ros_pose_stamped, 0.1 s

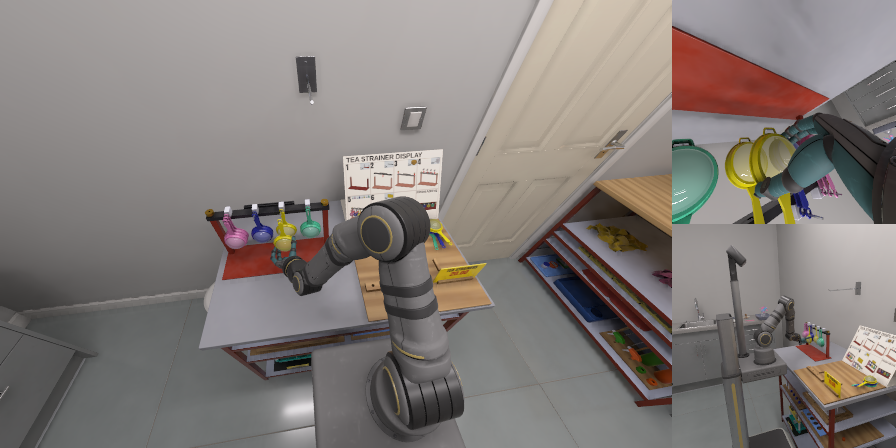R 498 252 955, 100 0 0, 0 76 -64, 65, tips 13 0 105, 18 78 106, 3 79 105. Base. Head -8 47. Camera 19 148 1553, 67 -9 -73, -14 -99 0
pose: {position: {x: 0.4979, y: 0.2522, z: 0.9546}, orientation: {x: -0.242, y: 0.665, z: -0.243, w: 0.664}}
gripper: {position: 0.0655}
thumb: {thumb_x: 0.0130, thumb_y: 0.0005, thumb_z: 0.1049}
index: {index_x: 0.0180, index_y: 0.0779, index_z: 0.1057}
middle: {middle_x: 0.0033, middle_y: 0.0792, middle_z: 0.1052}
base: {forward: 0.0000, left: 0.0000, turn_left: 0.000}
head: {pan: -0.139, tilt: 0.821}

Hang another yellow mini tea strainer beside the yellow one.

pose: {position: {x: 0.5011, y: 0.2519, z: 0.9541}, orientation: {x: -0.242, y: 0.663, z: -0.242, w: 0.666}}
gripper: {position: 0.0507}
thumb: {thumb_x: 0.0130, thumb_y: 0.0096, thumb_z: 0.1057}
index: {index_x: 0.0179, index_y: 0.0734, index_z: 0.1061}
middle: {middle_x: 0.0040, middle_y: 0.0749, middle_z: 0.1053}
base: {forward: 0.0000, left: -0.0003, turn_left: 0.000}
